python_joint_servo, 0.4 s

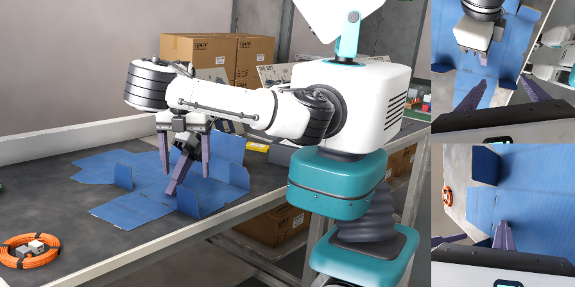R joints 75 14 -90 85 -92 51 -112, 463 134 818, 2 59 -81, -3 -81 -59, 0. L joints 105 48 -102 115 104 -82 -3, 389 169 910, -6 -9 -99, -93 -36 9, 97. Torso joints 312. Base. Camera -281 1076 1350, 52 -80 -30, -83 -56 7
right.servo_j([1.304, 0.239, -1.567, 1.475, -1.600, 0.888, -1.948])
right.gripper.move(0.000)
left.servo_j([1.836, 0.832, -1.787, 2.013, 1.818, -1.423, -0.052])
left.gripper.move(0.097)
torso.move(0.312)
base.move(0.000, 0.000, 0.000)

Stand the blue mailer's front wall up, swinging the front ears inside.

right.servo_j([1.275, 0.233, -1.584, 1.451, -1.615, 0.867, -1.967])
left.servo_j([1.894, 0.877, -1.796, 2.118, 1.794, -1.475, -0.283])
torso.move(0.310)
